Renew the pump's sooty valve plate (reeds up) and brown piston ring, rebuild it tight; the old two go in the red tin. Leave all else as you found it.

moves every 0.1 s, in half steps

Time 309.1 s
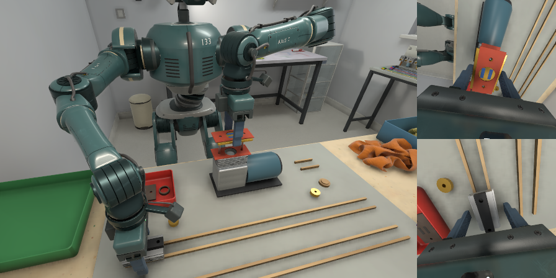C534 R463616312500600500520500402069e418549371 L514576365500600500520500402057e575515408

hold
hold
hold
hold
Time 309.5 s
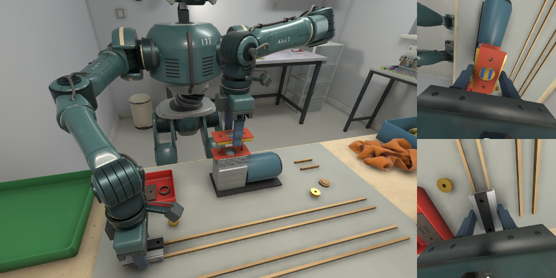C534 R463616312500600500520500402048e418549371 L514575365500600500520500402057e575515408

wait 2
R500496500 L500510500
R500488500 L500522500
R500472500 L501534502
R501456502 L501538502e501512496
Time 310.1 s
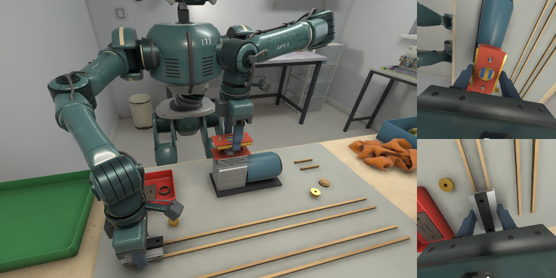C534 R463614312500600500520500402047e417547371 L514580365500600500520500402057e575517408

R500440506 L500536500e501510496
R498428513 L500526500
R494422530 L500518500
R488418549502498499500 L501514502
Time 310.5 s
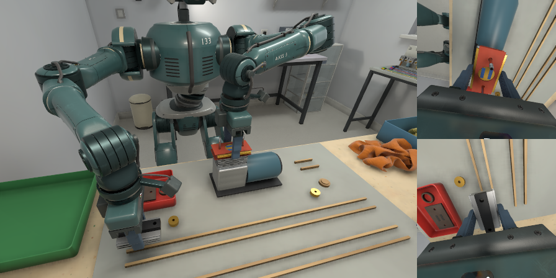C534 R463602314500600500520500402047e412540372 L514586365500600500520500402057e575519407

R484418561 L500508500
R482422568e442454517 L500504500
R482428573e444458521 L500504500
R483432575
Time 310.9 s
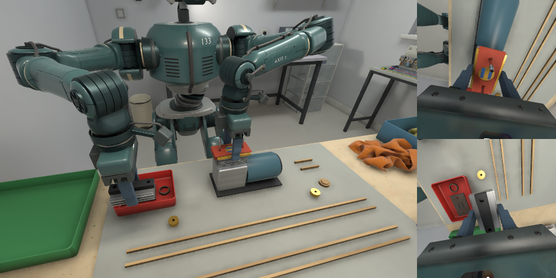C534 R459583329500600500520500402047e399531376 L514587365500600500520500402057e575520407

R483436575
R483442570
R488458554
R493474534
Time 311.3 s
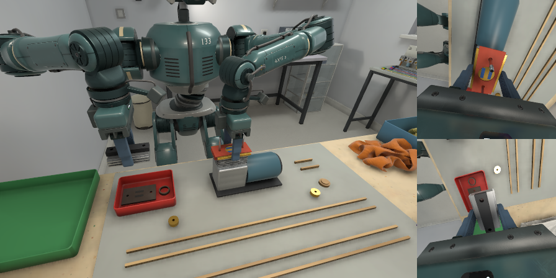C534 R456573342500600500520500402047e390527380 L514587365500600500520500402057e575520407

R497488516
hold
R500498500
L500504500498500501500
